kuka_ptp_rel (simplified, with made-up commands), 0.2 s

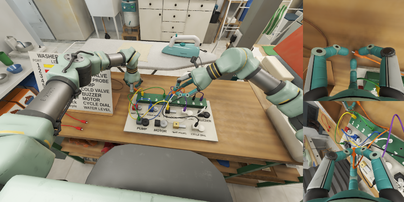R joints 68 41 -62 101 -102 81 -60, 503 -64 999, 0 71 -70, -1 -70 -71, 7, tips 0 -10 146, 11 6 146, -10 6 147. L joints 85 17 -108 51 -113 85 -43, 653 195 834, 6 10 -99, 58 -81 -4, 27, tips 0 22 132, 19 -11 132, -18 -11 132. Torso joints 377. Base. Camera 103 8 1406, 62 7 -78, 12 -99 0

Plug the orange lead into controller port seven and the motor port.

R: GRIP(28.0)
L: PTP_REL {A1 -0.75, A2 -0.28, A3 0.05, A4 -0.81, A5 0.01, A6 -0.63, A7 -0.10}
L: GRIP(18.8)
L: SET_thumb({thumb_x 0.0, thumb_y -2.5, thumb_z -0.6})
L: SET_index({index_x -2.4, index_y 1.3, index_z -0.6})
L: SET_middle({middle_x 2.8, middle_y 1.6, middle_z 0.3})
